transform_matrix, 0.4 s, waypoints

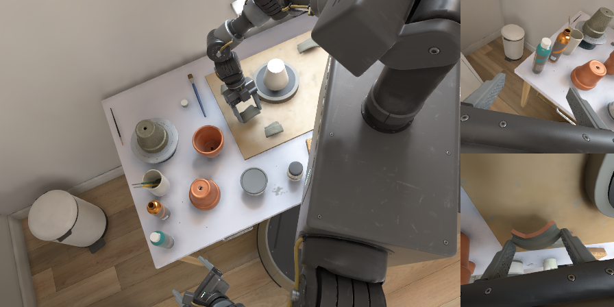R 353 -309 62, -37 35 -86, -68 -73 -1, 74. L 384 284 213, 71 -34 -61, -43 -91 0, 100. Base. Camera 161 253 1212, 18 -32 -93, -97 -23 -11
right matrix: 0.633 -0.680 -0.370 0.353 -0.583 -0.733 0.350 -0.309 -0.510 -0.006 -0.860 0.062; gripper: 0.074
left matrix: 0.556 -0.425 0.714 0.384 -0.260 -0.905 -0.337 0.284 0.789 0.002 -0.614 0.213; gripper: 0.100
base: 0.000 0.000 0.000

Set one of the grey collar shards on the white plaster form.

right matrix: 0.896 -0.329 -0.300 0.275 -0.310 -0.944 0.109 -0.304 -0.319 -0.004 -0.948 0.082; gripper: 0.064
left matrix: 0.556 -0.425 0.714 0.383 -0.260 -0.905 -0.337 0.285 0.790 0.002 -0.614 0.213
